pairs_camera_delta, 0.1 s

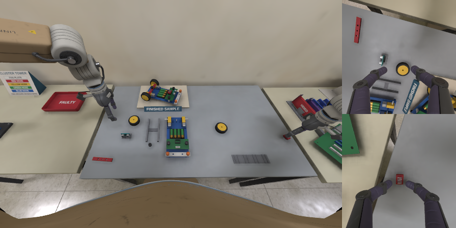R 613 103 588, 0 58 82, -95 26 -19, 29, tips 0 -23 146, 0 22 147. L -269 -8 552, -1 58 82, -28 -78 55, 53, tips 0 35 146, 0 -35 147. Base. Head 0 54. Camera 1380, 0 -58 -81

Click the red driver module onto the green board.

R: position x=-3 y=+0 z=+0 grip=+1 thumb thumb_x=+0 thumb_y=-1 thumb_z=+0 index index_x=+0 index_y=+0 index_z=+0 | L: position x=+0 y=+0 z=+0 thumb thumb_x=+0 thumb_y=+0 thumb_z=+0 index index_x=+0 index_y=+0 index_z=+0 | base forward=+0 left=+0 turn_left=+0.0 | head pan=+0.1 tilt=+0.0
